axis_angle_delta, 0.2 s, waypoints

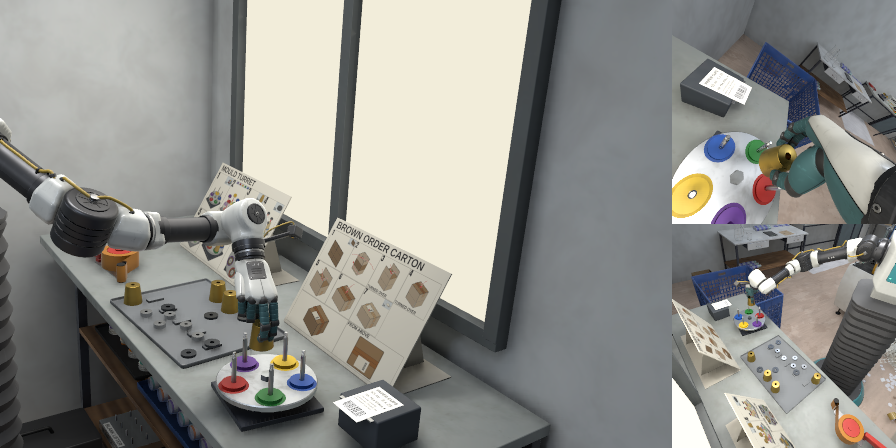R 253 -719 182, -1 1 -100, -63 -78 0, 33, tips 15 23 124, 25 71 125, 6 71 125, -10 43 56, -22 42 51. Base. Camera -797 -1441 827, 83 46 -31, 50 -86 7

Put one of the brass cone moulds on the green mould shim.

position: -1.3 -3.9 0.1; rotation: -0.04 0.02 -1.00 5.4; gripper: 1.9; thumb: 0.4 3.4 -1.3; index: -0.3 -2.0 -0.6; middle: 0.0 -1.7 -0.7; ring: 0.0 0.0 0.0; little: 0.0 0.0 0.0
base: 0.0 0.0 0.0
